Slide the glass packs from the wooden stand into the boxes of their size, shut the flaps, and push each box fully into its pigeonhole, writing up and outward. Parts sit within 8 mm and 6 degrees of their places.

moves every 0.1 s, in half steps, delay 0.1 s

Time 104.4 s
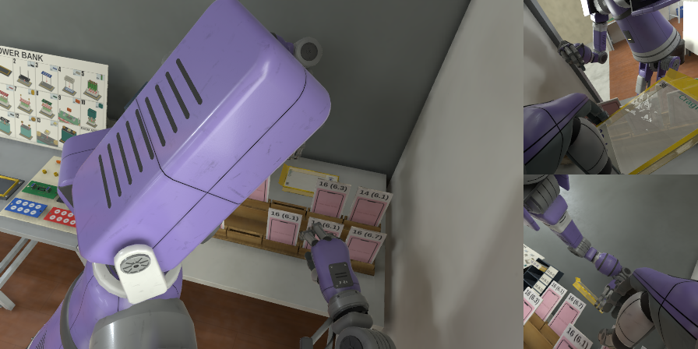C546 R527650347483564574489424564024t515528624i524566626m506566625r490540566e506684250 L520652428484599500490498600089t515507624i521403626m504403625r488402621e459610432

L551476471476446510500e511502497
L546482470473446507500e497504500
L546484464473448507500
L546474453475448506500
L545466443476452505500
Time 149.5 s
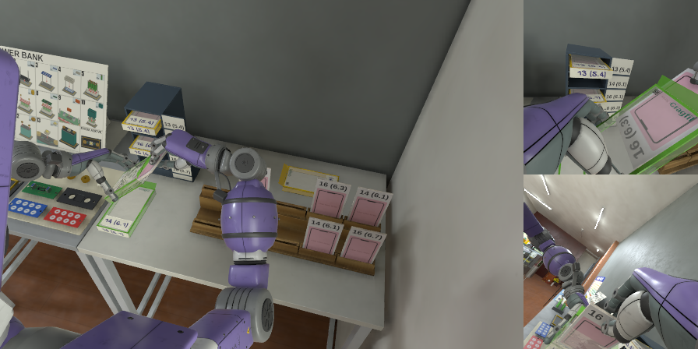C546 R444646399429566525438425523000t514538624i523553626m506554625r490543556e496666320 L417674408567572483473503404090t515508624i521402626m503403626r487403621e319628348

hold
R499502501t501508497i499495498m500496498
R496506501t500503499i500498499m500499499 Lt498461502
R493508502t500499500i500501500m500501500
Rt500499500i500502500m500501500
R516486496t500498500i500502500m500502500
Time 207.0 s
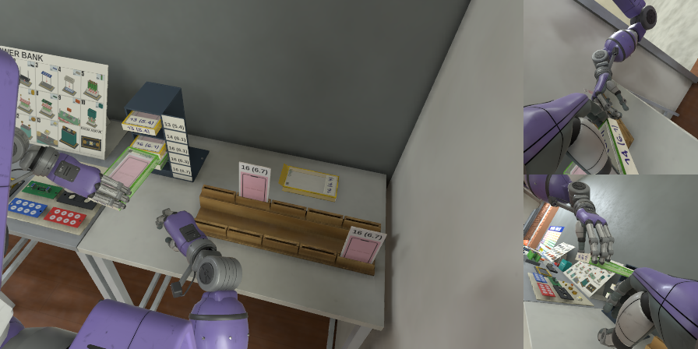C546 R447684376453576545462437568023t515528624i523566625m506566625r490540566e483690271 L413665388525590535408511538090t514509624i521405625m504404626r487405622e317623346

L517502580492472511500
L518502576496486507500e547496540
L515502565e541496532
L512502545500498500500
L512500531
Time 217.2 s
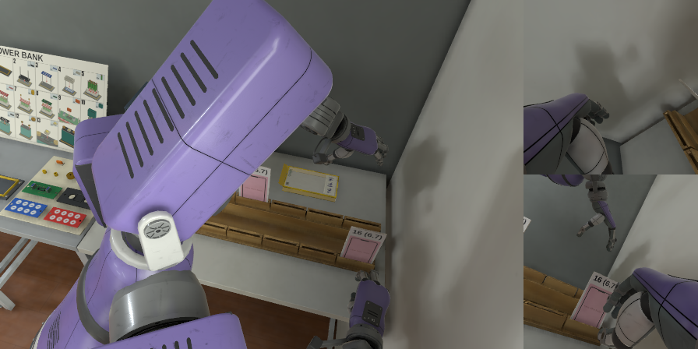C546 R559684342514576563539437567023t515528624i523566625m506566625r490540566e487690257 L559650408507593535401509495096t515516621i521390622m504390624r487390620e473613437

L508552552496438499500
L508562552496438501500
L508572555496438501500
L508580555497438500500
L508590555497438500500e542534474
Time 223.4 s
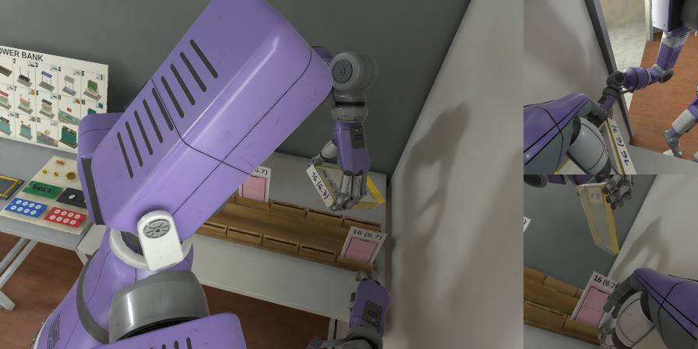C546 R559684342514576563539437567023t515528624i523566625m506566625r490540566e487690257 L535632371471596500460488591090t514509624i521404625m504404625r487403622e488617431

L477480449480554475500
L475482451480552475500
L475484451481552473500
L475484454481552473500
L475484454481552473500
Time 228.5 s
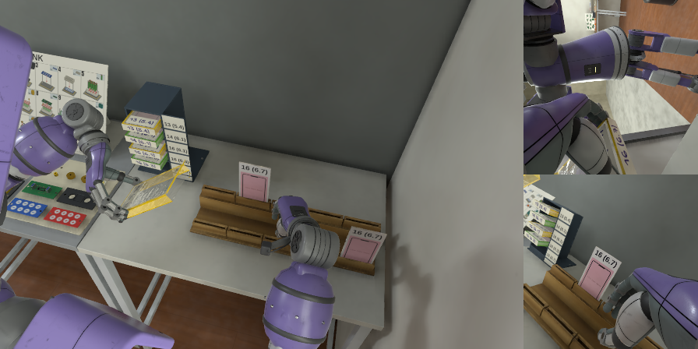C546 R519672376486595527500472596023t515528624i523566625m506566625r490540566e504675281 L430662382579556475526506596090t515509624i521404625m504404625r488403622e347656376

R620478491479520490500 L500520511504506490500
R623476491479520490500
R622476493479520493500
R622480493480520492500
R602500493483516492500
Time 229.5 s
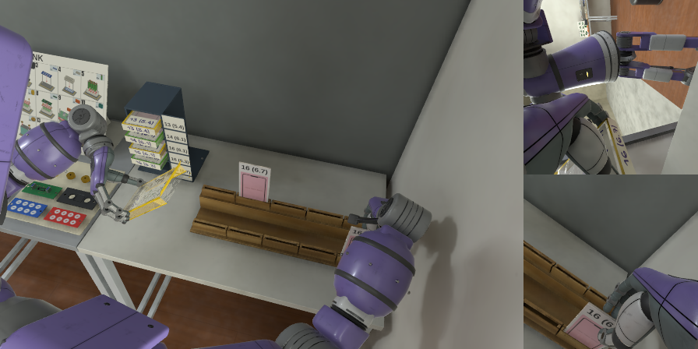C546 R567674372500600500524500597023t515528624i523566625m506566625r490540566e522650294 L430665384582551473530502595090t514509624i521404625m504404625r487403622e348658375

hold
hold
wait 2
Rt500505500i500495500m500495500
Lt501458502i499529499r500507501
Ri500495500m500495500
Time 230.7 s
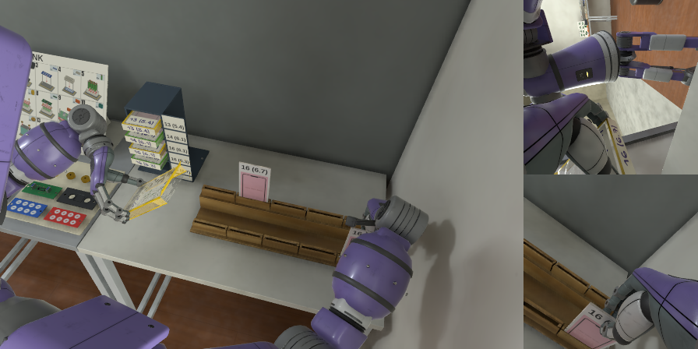C546 R567674372500600500524500597004t516536624i523556626m506555626r490540566e521651294 L430665384582551473530502595090t514509624i521405625m504404626r487403622e348658375

Rt500501500i500496500m500498500
Rt500505498i500498498m500499498r500500499
Rt501510496i499497497m500497497r500500497
Rt501513495i499496497m500496497
R500486500t501511496m500495498r500500497
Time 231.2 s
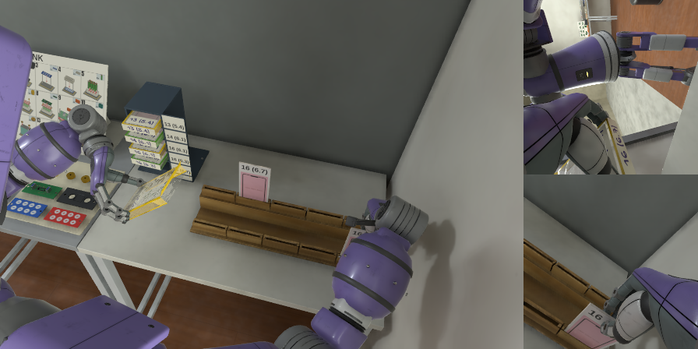C546 R567674372500600500524500597001t515538624i524554625m506554625r490540564e521651294 L430665384582551473530502595090t514509624i521405625m504404626r487403622e348658375

R500458500r500500497
R490428499507498498500t501509497r500500497
R474404495518492498500r500500497
R456396488532482495500
R438400481547476492500r500501497e491536458
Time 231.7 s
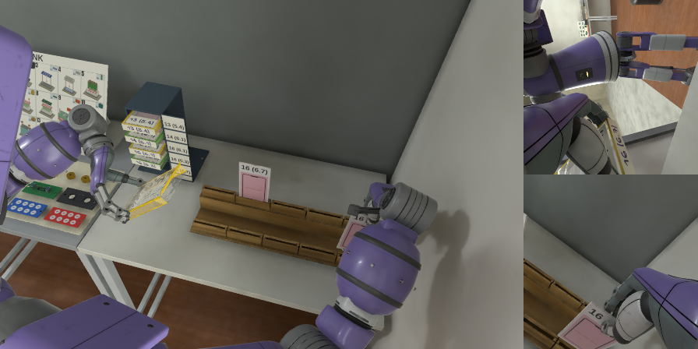C546 R563656372502599510520490597000t516539624i524554625m507554625r490540559e523648293 L430665384582551473530502595090t514509624i521405625m504404626r487403622e348658375

R423406478555470492500e480550461
R418410478555466495500e474548475
R416412480549462498500r500501499
R412420481544454501500
R408428483537448502500
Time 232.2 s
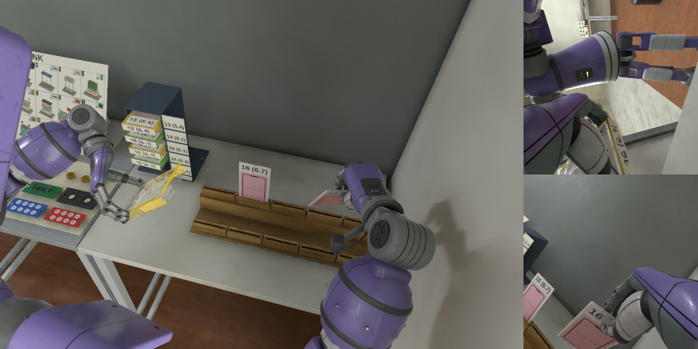C546 R542630368497583555489445583000t516539624i524554625m507554625r490542557e519659285 L430665384582551473530502595090t514509624i521405625m504404626r487403622e348658375

R404434484530442504500
R405440488521438504500
R404446490516436504500
R405452491513436504500
R405454491510434504500e491476569
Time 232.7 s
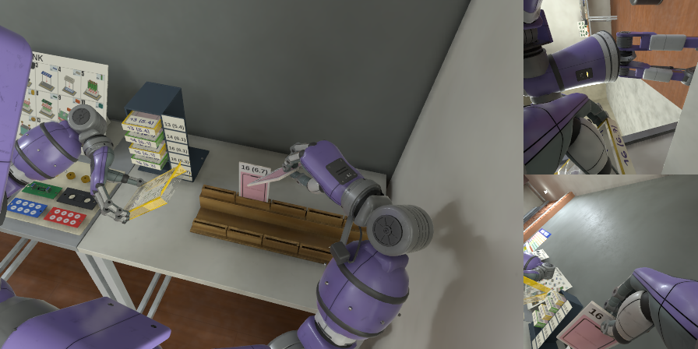C546 R514613364461569561453429552000t516539624i524554625m507554625r490542556e517658293 L430665384582551473530502595090t514509624i521405625m504404626r487403622e348658375

R402460494510436504500 Lt501459502r500506500
R404476498509444503500
R412494501506456503500
R435514504503478503500
R460520503501492501500
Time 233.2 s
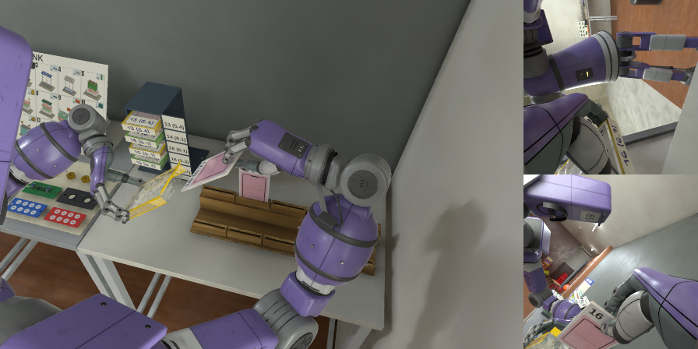C546 R488607362435565539437425518000t516539624i524554625m507554625r490542556e512654310 L430665384582551473530502595090t514509624i521405625m504404626r487404622e348658375

R484512502
hold
hold
hold
R496506504504502504500
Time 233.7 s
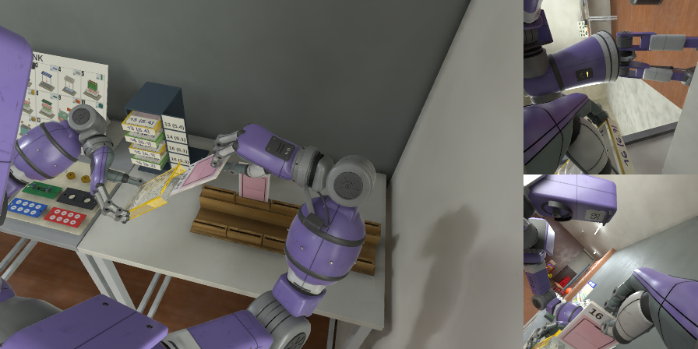C546 R485609363434564538437425517000t516539624i524554625m507554625r490542556e510657311 L430665384582551473530502595089t514509624i521405625m504404626r487404622e348658375

R492512509507504507500
R485518510506502506500
R479522507
R480518503
R486512497
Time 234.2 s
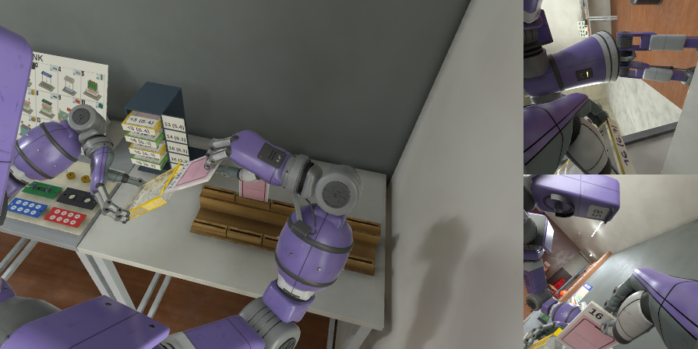C546 R481613365432560542440422515000t516539624i524554625m507554625r490542556e506662310 L430665384582551473530502595089t514509624i521405625m504404626r487404622e348658375

R490508493t502510497m499494497r500501499 Lt499459502r500507501
R494506492
R493508499497498500500
R493510510496496501500
R490516524492490503500
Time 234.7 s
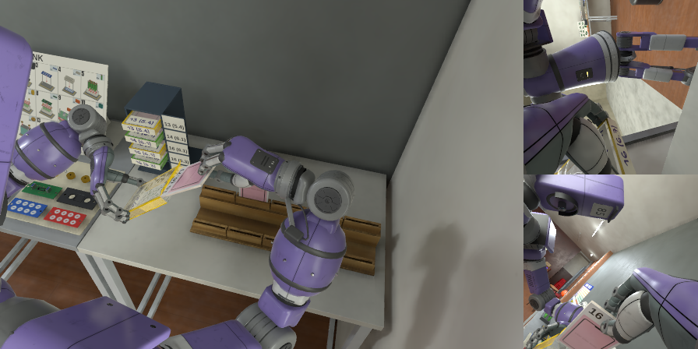C546 R478616364432561540440422515000t516539624i524554625m506553625r490543555e504664309 L430665384582551473530502595089t514509624i521405625m504404626r487404622e348658375

R489520534489486503500
R483528537489486503500
R475534531490490502500
R465540524493494502500
R458546520
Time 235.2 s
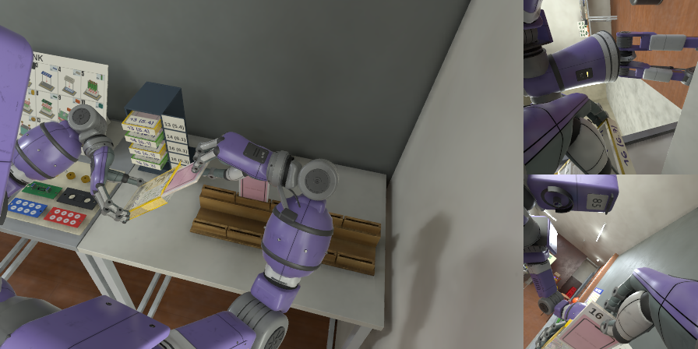C546 R473623372426562527440422516000t516539624i524554625m506553625r490543555e501664313 L430665384582551473530502595089t514509624i521405625m504404626r487404622e348658375

R458544515
R465538510500500500500
R480522506
hold
R500500500
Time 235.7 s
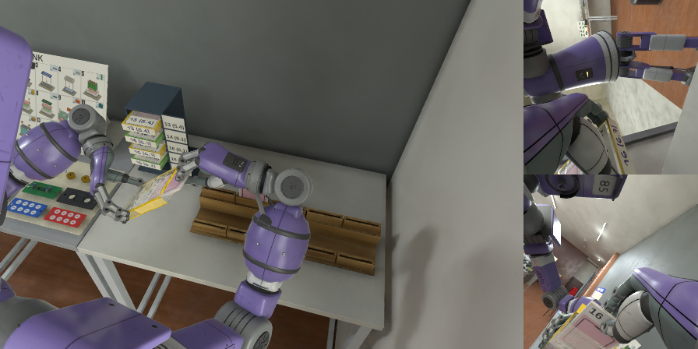C546 R465632375426562526440422516000t516539624i524554625m506553625r490543555e495670312 L430665384582551473530502595089t514509624i521405625m504404626r487404622e348658375

hold
Rt501507498i499496499m500496498
R497502500t500502499i500499499m500499499
R494506503t500499500i500501500m500501500
R492508503t500499500m500501500
R497504500t500498500i500502500m500502500
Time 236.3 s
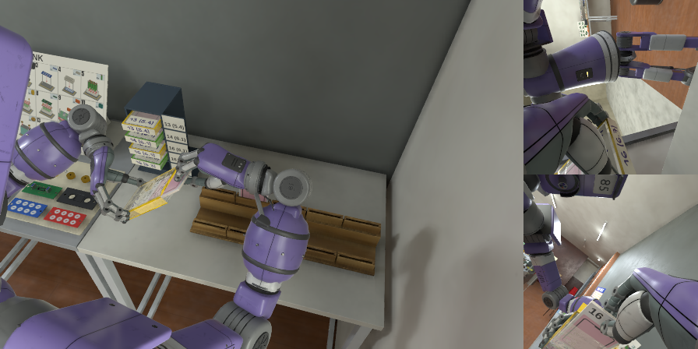C546 R464633375426562526440422516002t516537624i524555625m506554625r490543555e494671312 L430665384582551473530502595089t514509624i521405625m504404626r487404622e348658375

R517486494t500498500i500503500m500502500 Lt499460503r501506500
R538466492499502499500t500495500i500506500m500507500r500499502
R548450516487516493500t500492500i500509500m500510500r500499505
R549438545474532489500r500497506
R546436567467542485500t499496500r500498506
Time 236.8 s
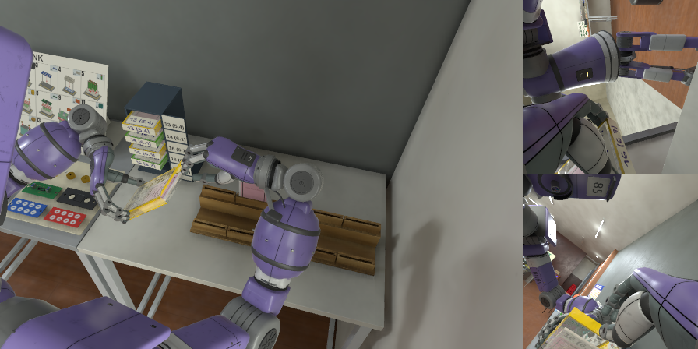C546 R470627376429565527439424523015t516532624i524561625m506562625r490542558e499665314 L430665384582551473530502595090t513510623i521405625m504405626r487404622e348658375

R542438580464548482500r500499505e539412541
R548430589464550482500r500500504
R549432587466550483500
R550456577466552481500
R547488566466554481500
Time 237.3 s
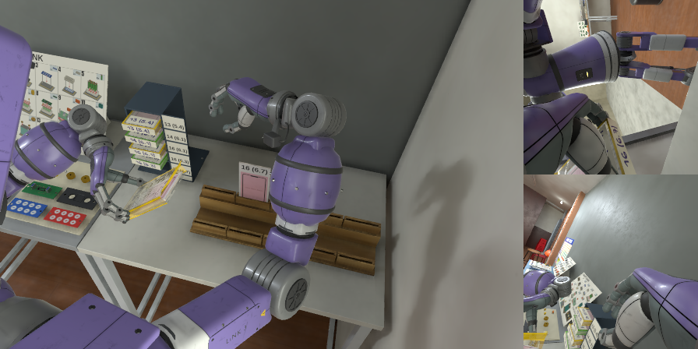C546 R484610398452584527449448569023t515528624i524566625m506566625r490540566e510639325 L430665384582551473530502595090t513510623i521405625m504405626r487404622e348658375

R539534549469554481500
R530572535471554478500 Lt501460503i500528499m500515499
R523604522473554479500
R517618514474552481500
R514626511474552481500
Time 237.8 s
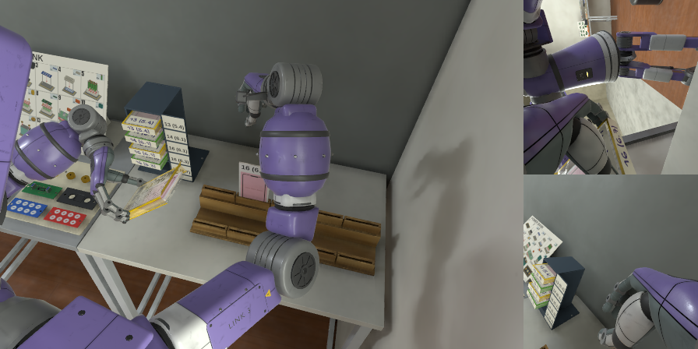C546 R495622409481597517486481597023t515528624i524566625m506566625r490540566e511632326 L430665384582551473530502595090t514510623i521405625m504405626r488404622e348658375

R513622510477546480500
R510612507481536485500
R507600504486526489500
R504578501
R500558500
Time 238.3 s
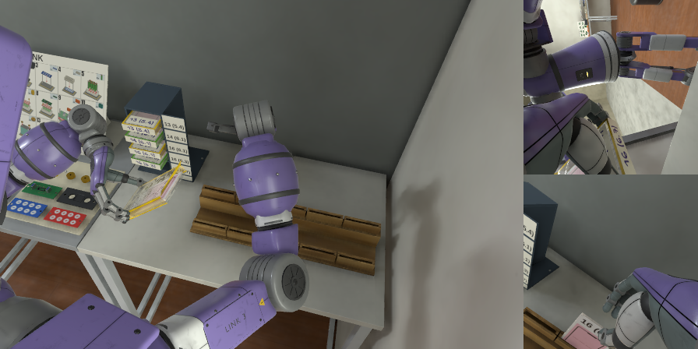C546 R499654411499600501523499597023t515528624i524566625m506566625r490540566e508643324 L430665384582551473530502595090t514510623i521405625m504405626r488404622e348658375

R500530500
hold
R500500500
hold
R500500500500502500500t500502500i499498500m500497500
Rt500504500i499496500m500495500
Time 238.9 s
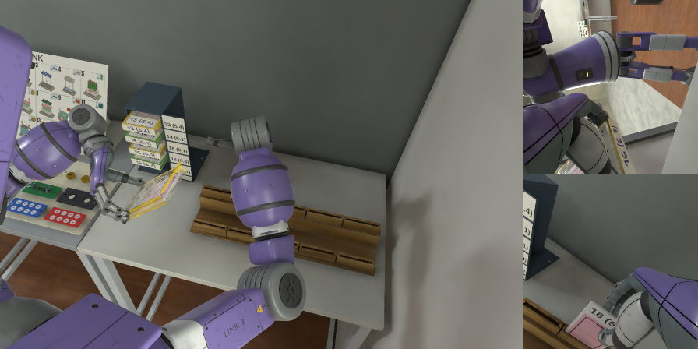C546 R499662411500600500524500597023t515528624i524566625m506566625r490540566e508647322 L430665384582551473530502595090t514510623i521405625m504405626r488404622e348658375

Rt500504500m500495500
Rt500504500i500496500m500495500
Rt500503500i500496500m500495500
Rt500503500i500496500m500495500
Rt500503500i500496500m500495500
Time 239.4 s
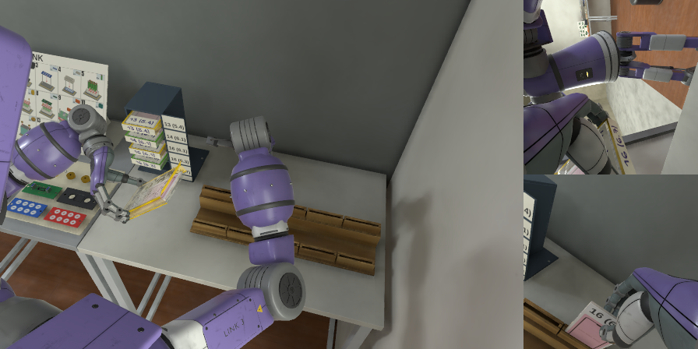C546 R500662411500600500525500597011t515533624i523560625m506559625r490540566e508647322 L430665384582551473530502595090t514510623i521405625m504405626r488404622e348658375

Rt500504500i500496500m500495500
Rt500504500i500496500m500495500
Rt500502500i500495500m500499500 Lt502460503r499506501
Rt500499500i500495500
Rt500504498i500500499m500497498
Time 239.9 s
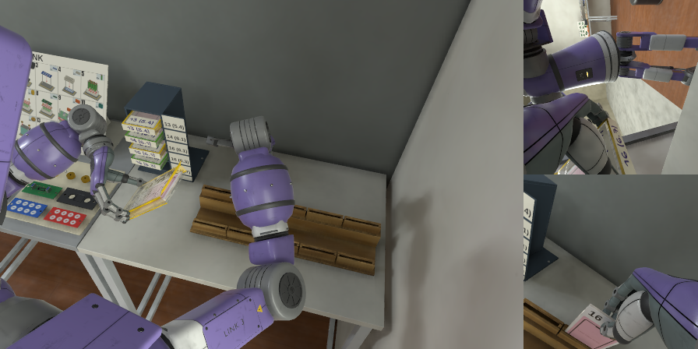C546 R499662411500600500525500597002t515536625i524554625m506553626r490540566e508647322 L430665384582551473530502595090t514510624i521405625m504405626r487404622e348658375

Rt501510497i499499498m500495497r500500498
Rt501514496i499498498m500494497r500500497
R500496500t501512497i499496499r500500497
R500472500t501510497m499493497r500500497
R500442500r500500497 Lt499460503
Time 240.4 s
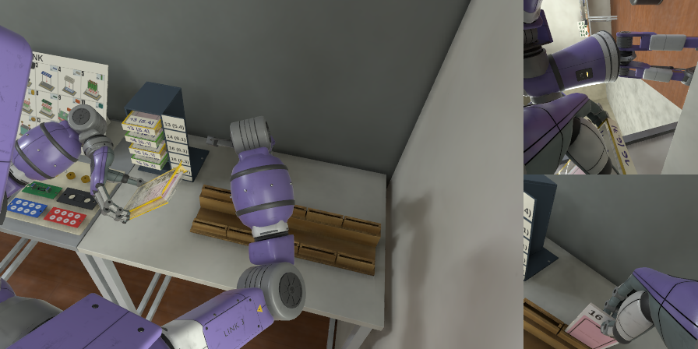C546 R500662411500600500525500597000t515538624i523554625m507553625r490540563e508647322 L430665384582551473530502595090t516510624i521405625m504405626r487404622e348658375

R500410494501496501500i499496498r500500497
R500392489507490504500
R502408472519476510500r500501497
R506438450528462514500
R519456432533454515500
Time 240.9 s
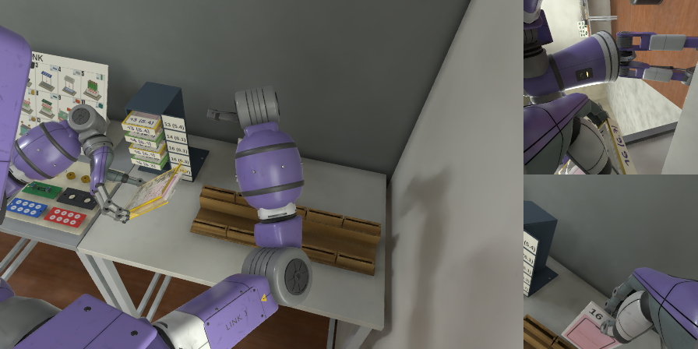C546 R499639408496600507516494599000t516538624i523554625m506552625r490541559e511639324 L430665384582551473530502595090t515510624i521405625m504405626r487404622e348658375

R530460420531448514500r500501498 Lt498460503r501505500
R539446417524450507500
R543428416520452500500
R524428420523450503500
R502434424528446508500
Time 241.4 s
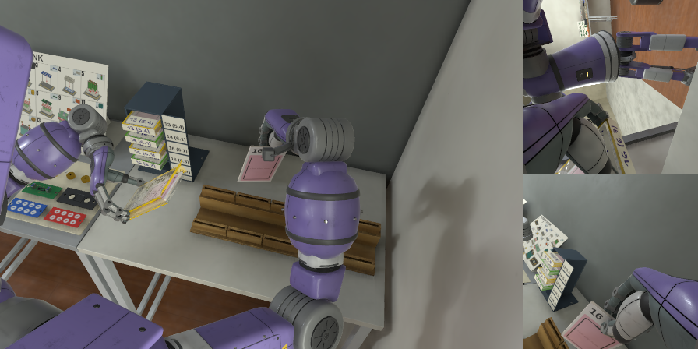C546 R506626390481595526477470593000t516538624i523554625m506552625r490542556e521642307 L430665384582551473530502595090t514510623i521405625m504405626r487404622e348658375

R482452432533446512500
R470460440536446515500
R460468447536448518500
R456472451536450518500
R449484458534452517500
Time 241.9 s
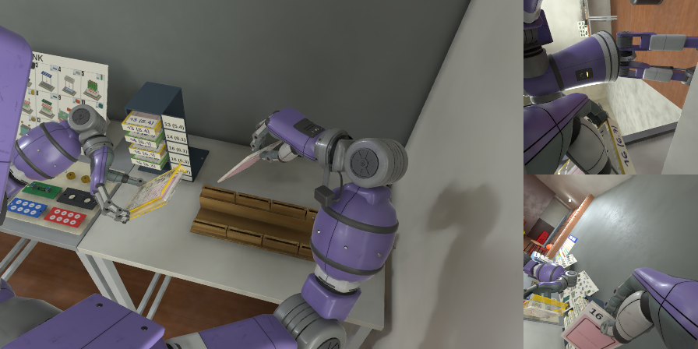C546 R502610372457582539442443558000t516538624i523554625m506552625r490542556e520645304 L430665384582551473530502595090t514510623i521405625m504405626r487404622e348658375

R443496464531456517500
R445514479521468512500
R455526498509486506500
R473520502
R492506500499498501500
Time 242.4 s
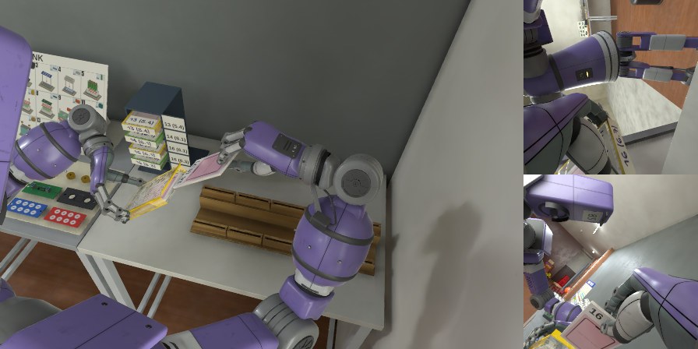C546 R486609363434564539437424517000t516538624i523554625m506552625r490542556e512656308 L430665384582551473530502595090t514510623i521405625m504405626r487404622e348658375

hold
Rt499510496r500501500
hold
hold
R500502500504496499500
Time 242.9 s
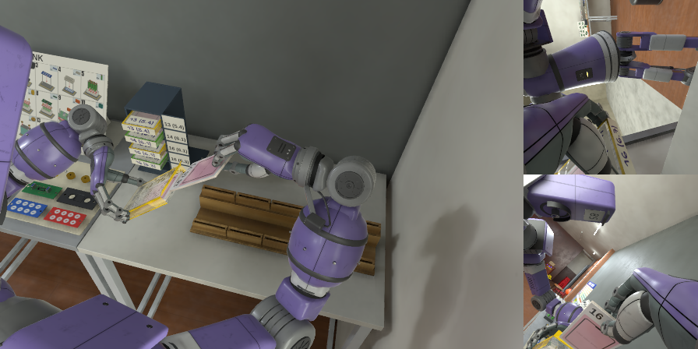C546 R485610363433564538437424517000t515538624i523554625m506552625r490543556e511656308 L430665384582551473530502595090t514510623i521405625m504405626r487404622e348658375

R497506500508494497500
R496506501510492496500
R496508501508492497500
R487514504504496499500
R479520505501500499500
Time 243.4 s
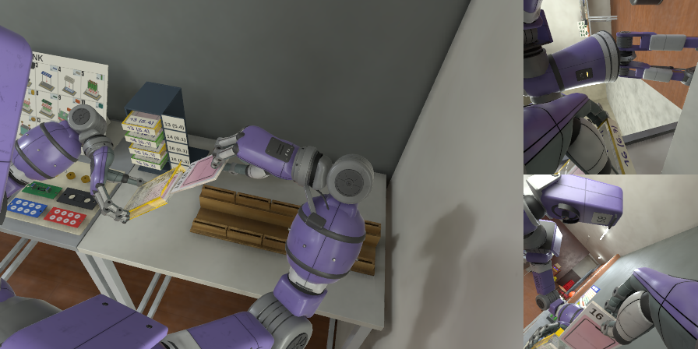C546 R484611363432563538435425509000t515538624i523554625m506552625r490543556e510657310 L430665384582551473530502595090t514510623i521405625m504405626r487404622e348658375

R480516500
R486512497
R490508493 Lt500461503i499529499
R493506493
R494508500499498501500
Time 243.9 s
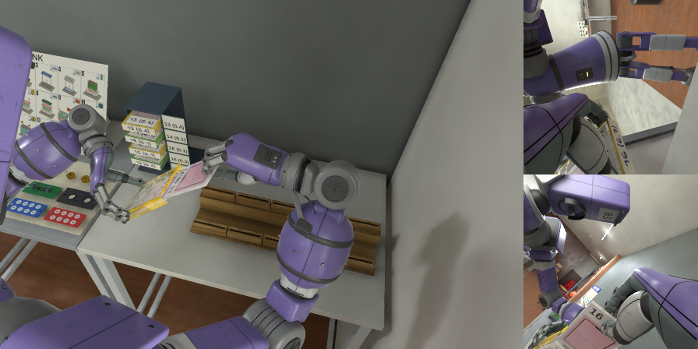C546 R480615363433563539434425508000t515538624i523554625m506552625r490543556e508661309 L430665384582551473530502595090t514510623i521405625m504405626r487404622e348658375

R493510510496494501500
R490516524492490503500
R489522534489486503500
R483528537489486503500
R475532534490490502500
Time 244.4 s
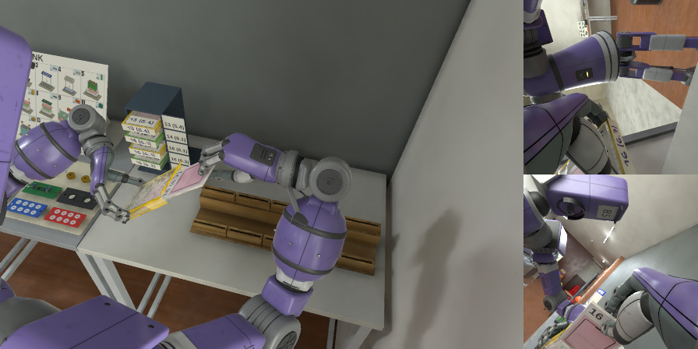C546 R477619367429564530435424508000t515538624i523554625m506552625r490543556e506661312 L430665384582551473530502595090t514510623i521405625m504405626r487404622e348658375

R465540527493494502500
R458546520
R458544515
R462538510500500500500
R477524506
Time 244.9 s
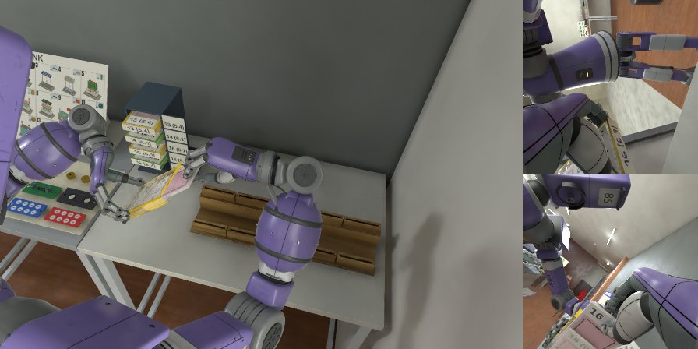C546 R468630374427564522436424508000t515538624i523554625m506552625r490543556e499665314 L430665384582551473530502595090t514510623i521405625m504405626r487404622e348658375

hold
R500500500
hold
Rt500507498i500497499m499495497
R497504500t500502499i500499500m500498499
R494506500t500499500i500501500m500501500
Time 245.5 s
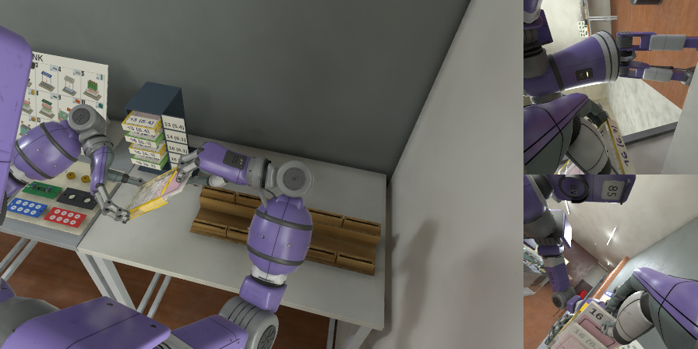C546 R465633374427564522436424508000t515538624i523554625m506552625r490543556e497667313 L430665384582551473530502595090t514510623i521405625m504405626r487404622e348658375

R493506502t500499500i500501500m500502500
R492504503499500499500t500499500i500502500m500502500
R492496506491506497500t500498500i500503500m500502500
R489486506484510496500t500495500i500506500m500507500r500499502
R482486507487508496500t500492500i500509500m500512500r500499505
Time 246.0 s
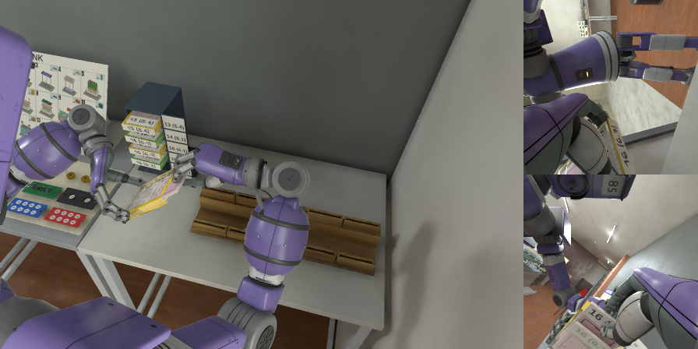C546 R463633375428565522435425512005t515535624i524556625m506555625r490543556e497668313 L430665384582551473530502595090t514510623i521405625m504405626r487404622e348658375

R475492509t500494500r500497506
R473506507m500505500r500498506
R479516505i500502500r500499505
R493520502
R507518498r500500502
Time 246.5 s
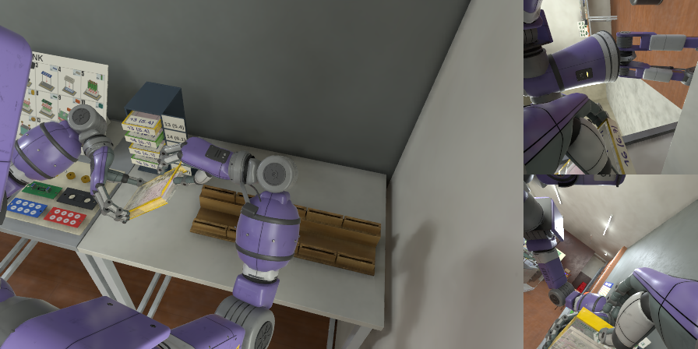C546 R457633377430568520434427518023t515528624i524565625m506566625r490540564e495668314 L430665384582551473530502595090t514510623i521405625m504405626r487404622e348658375

R518510496
R524504493
R524506493
R524512493
R520516494
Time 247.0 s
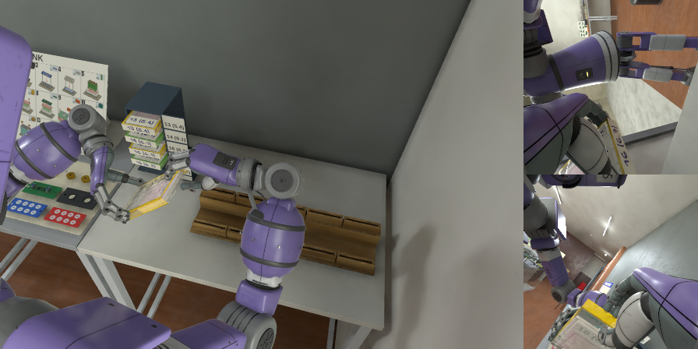C546 R461636376430568521435427518023t515528624i524566625m506566625r490540566e497669312 L430665384582551473530502595090t514510623i521405625m504405626r487404622e348658375

R511520497
R503520500
R496518501
R493512502
R493506502
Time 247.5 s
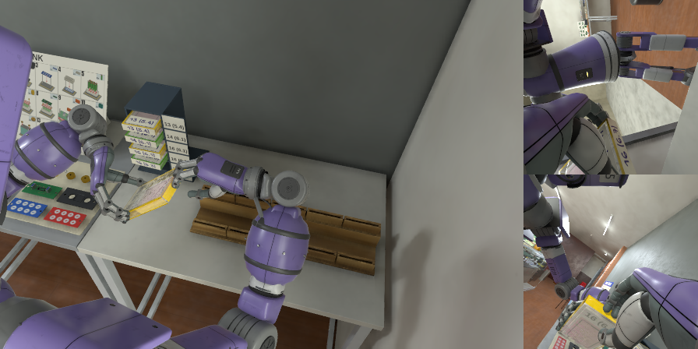C546 R464641375429568521435426518023t515528624i524566625m506566625r490540566e497670309 L430666384582551473530502595090t514510623i521405625m504405626r487404622e348658375

Ri500501501
R497502500
R507492498
R514482497
R511486497
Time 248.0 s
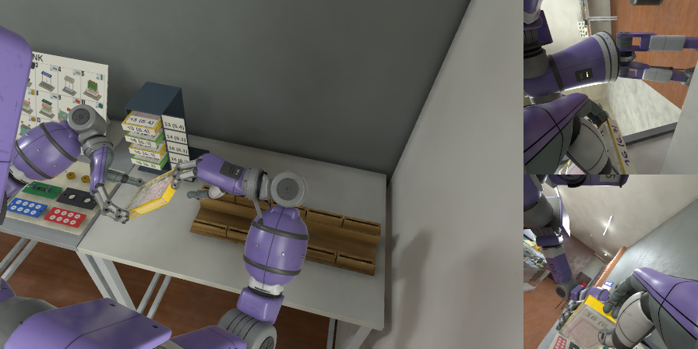C546 R464641375429568520435426518023t515528624i523566626m506566625r490540566e497670309 L430666384582551473530502595090t515510624i521405625m504405626r487404622e348658375

hold
hold
hold
R513486496 L506506508493494510500
R524474493 L512514517486486520500
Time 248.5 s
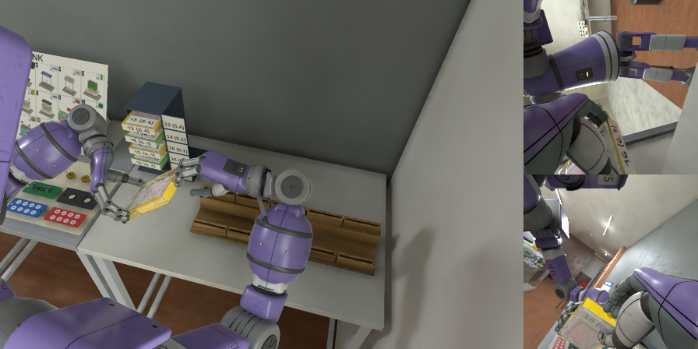C546 R466639374430568520435427518023t515528624i524566626m506566625r490540566e498669309 L430666384582551474529503596090t515510623i521405625m504405626r487404622e348658375

R528474491 L519520527479478530500
R524478493 L522526532474470539500
R514486497 L517530531474466541500
L510534527476460541500e497492506
R500500500 L503534520479454538500
